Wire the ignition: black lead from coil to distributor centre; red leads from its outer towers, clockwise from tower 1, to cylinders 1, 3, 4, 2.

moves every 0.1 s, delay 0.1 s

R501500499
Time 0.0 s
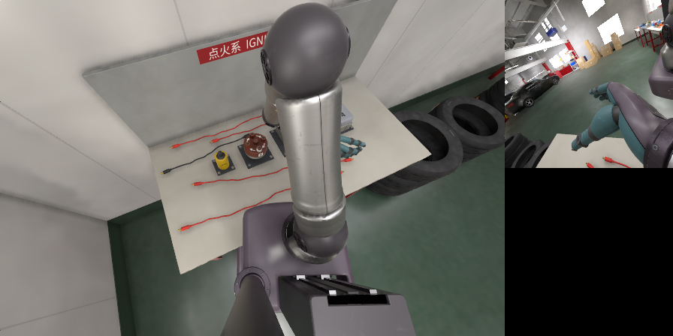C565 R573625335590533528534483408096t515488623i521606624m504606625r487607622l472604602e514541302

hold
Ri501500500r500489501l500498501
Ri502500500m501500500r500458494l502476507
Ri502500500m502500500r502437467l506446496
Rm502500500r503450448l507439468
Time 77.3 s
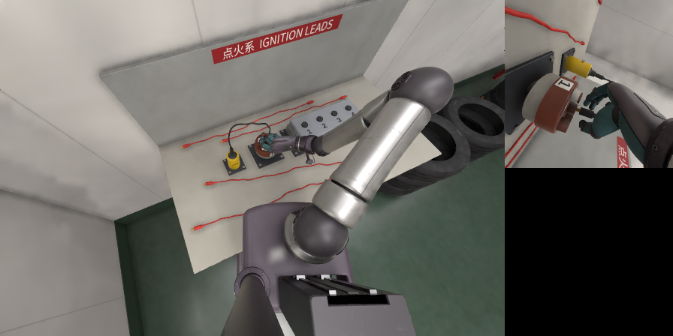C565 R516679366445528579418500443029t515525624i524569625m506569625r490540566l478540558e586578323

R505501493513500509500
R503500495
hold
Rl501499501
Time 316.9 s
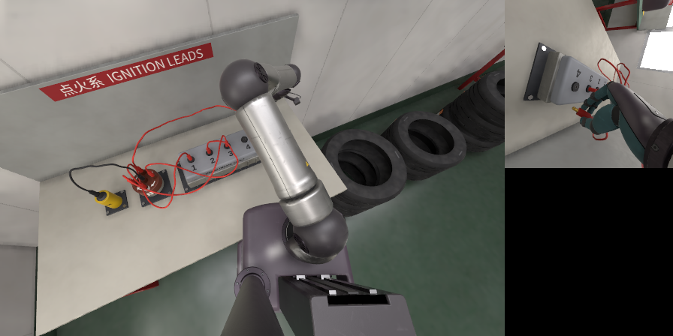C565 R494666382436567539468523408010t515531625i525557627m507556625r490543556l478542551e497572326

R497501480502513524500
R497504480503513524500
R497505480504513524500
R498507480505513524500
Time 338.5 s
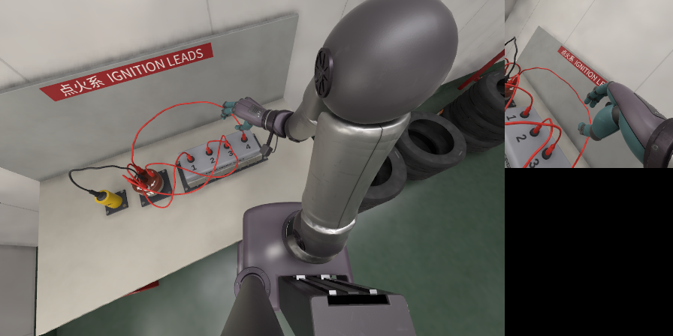C565 R481631351447579531432438539040t515519624i524574625m507575625r490540566l478539559e526531285

hold
hold
hold
hold
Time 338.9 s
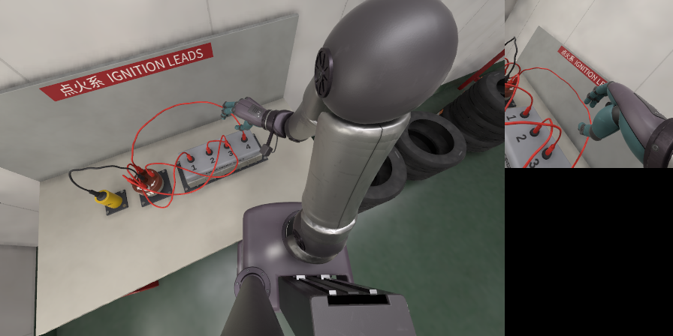C565 R481631351447579531432438539040t515519624i524574625m507575625r490540566l478539559e526531285

done
